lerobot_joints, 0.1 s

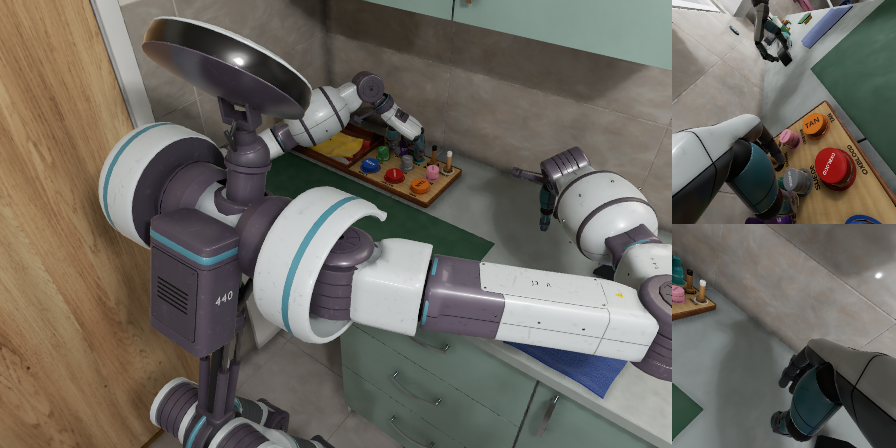R joints 102 71 -89 110 -120 56 -136, 716 -371 113, 0 0 -100, 100 7 0, 40, tips 21 28 153, 30 88 154, 6 88 155. L joints 71 28 -40 85 69 -75 -51, 828 97 77, 26 4 -96, -16 99 -1, 30, tips 21 -23 153, 22 -93 154, 9 -54 93. Torso joints 502. Base. Camera -392 -560 1004, 59 46 -66, 58 -81 -5
{"right_j1.pos": 101.6, "right_j2.pos": 70.7, "right_j3.pos": -89.3, "right_j4.pos": 109.8, "right_j5.pos": -120.1, "right_j6.pos": 55.5, "right_j7.pos": -135.7, "right_grip.pos": 34, "right_thumb_x.pos": 21.0, "right_thumb_y.pos": 27.8, "right_thumb_z.pos": 153.4, "right_index_x.pos": 30.4, "right_index_y.pos": 88.0, "right_index_z.pos": 154.4, "right_middle_x.pos": 5.6, "right_middle_y.pos": 88.3, "right_middle_z.pos": 154.7, "left_j1.pos": 71.3, "left_j2.pos": 28.3, "left_j3.pos": -40.3, "left_j4.pos": 84.6, "left_j5.pos": 69.2, "left_j6.pos": -74.5, "left_j7.pos": -51.1, "left_grip.pos": 25, "left_thumb_x.pos": 21.1, "left_thumb_y.pos": -23.2, "left_thumb_z.pos": 153.1, "left_index_x.pos": 21.5, "left_index_y.pos": -93.1, "left_index_z.pos": 154.4, "left_middle_x.pos": 8.7, "left_middle_y.pos": -54.3, "left_middle_z.pos": 92.7, "t1.pos": 502.1, "forward.pos": 0.0, "left.pos": 0.0, "turn_left.pos": 0.0}

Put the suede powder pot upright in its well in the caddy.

{"right_j1.pos": 101.6, "right_j2.pos": 70.7, "right_j3.pos": -89.3, "right_j4.pos": 109.9, "right_j5.pos": -120.1, "right_j6.pos": 55.5, "right_j7.pos": -135.7, "right_grip.pos": 34, "right_thumb_x.pos": 21.0, "right_thumb_y.pos": 27.9, "right_thumb_z.pos": 153.4, "right_index_x.pos": 30.3, "right_index_y.pos": 88.0, "right_index_z.pos": 154.3, "right_middle_x.pos": 5.6, "right_middle_y.pos": 88.3, "right_middle_z.pos": 154.7, "left_j1.pos": 72.4, "left_j2.pos": 28.8, "left_j3.pos": -39.8, "left_j4.pos": 87.7, "left_j5.pos": 68.6, "left_j6.pos": -76.7, "left_j7.pos": -45.3, "left_grip.pos": 28, "left_thumb_x.pos": 21.1, "left_thumb_y.pos": -20.3, "left_thumb_z.pos": 153.1, "left_index_x.pos": 21.5, "left_index_y.pos": -96.1, "left_index_z.pos": 154.4, "left_middle_x.pos": 8.7, "left_middle_y.pos": -54.3, "left_middle_z.pos": 92.9, "t1.pos": 502.1, "forward.pos": -0.1, "left.pos": 0.0, "turn_left.pos": 0.0}
